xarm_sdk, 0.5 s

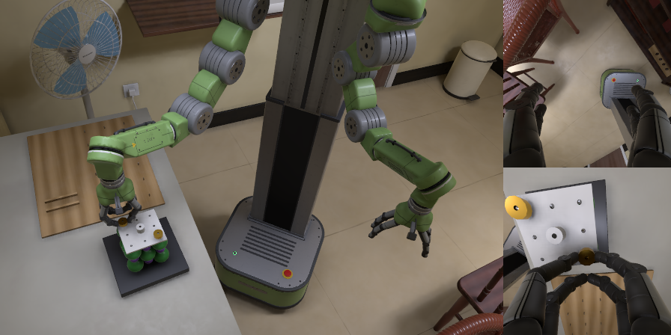R 582 -324 978, 0 0 -100, 67 -74 0, 19, tips 18 -18 147, 18 17 146, -18 7 143, -18 -7 143. L 333 411 987, 0 0 -100, 0 -100 0, 126, tips 18 74 147, 18 -74 147, -18 -74 147, -18 74 147. Base. Camera 1144 196 1993, -65 -19 -74, -37 93 8
right.set_servo_cartesian([581.7, -324.4, 978.2, -180.0, -0.3, 42.4])
right.set_gripper_position(130)
right.move_thumb(17.9, -17.7, 146.5)
right.move_index(18.4, 17.5, 146.1)
right.move_middle(-18.4, 6.9, 143.0)
right.move_ring(-18.4, -6.8, 143.0)
left.set_servo_cartesian([333.4, 410.8, 987.3, -179.9, 0.1, -0.1])
left.set_gripper_position(850)
left.move_thumb(18.4, 74.0, 146.6)
left.move_index(18.4, -74.1, 146.5)
left.move_middle(-18.4, -74.1, 146.5)
left.move_ring(-18.4, 74.1, 146.5)
base.move(0.0, 0.0, 0.0)

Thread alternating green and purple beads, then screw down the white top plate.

right.set_servo_cartesian([580.9, -322.2, 978.4, -179.9, -0.3, 33.0])
right.set_gripper_position(165)
right.move_thumb(17.7, -21.1, 147.0)
right.move_index(18.4, 20.6, 146.6)
right.move_middle(-18.4, 10.3, 143.3)
right.move_ring(-18.4, -10.2, 143.3)
left.set_servo_cartesian([333.9, 410.9, 987.0, -180.0, 0.1, -0.1])
base.move(0.0, 0.2, 0.0)
